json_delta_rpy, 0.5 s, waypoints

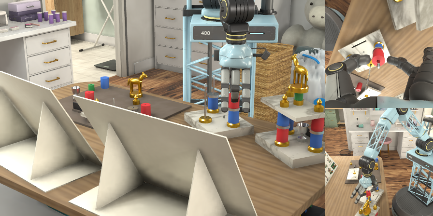R 754 49 119, 0 0 -100, 100 0 0, 41, tips 0 -34 157, 30 120 161, 0 31 160, -30 121 160. Camera 2351 1 659, -94 -10 -34, -10 99 -2

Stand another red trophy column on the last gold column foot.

{"arm": {"position": {"x": -4.4, "y": -10.2, "z": 86.5}, "rotation": {"roll": 0.0, "pitch": -0.1, "yaw": 0.3}, "thumb": {"thumb_x": 0.0, "thumb_y": 0.3, "thumb_z": 0.2}, "index": {"index_x": 0.0, "index_y": 4.1, "index_z": -3.5}, "middle": {"middle_x": 0.0, "middle_y": 0.6, "middle_z": -0.1}, "ring": {"ring_x": 0.0, "ring_y": 2.8, "ring_z": -2.7}}}
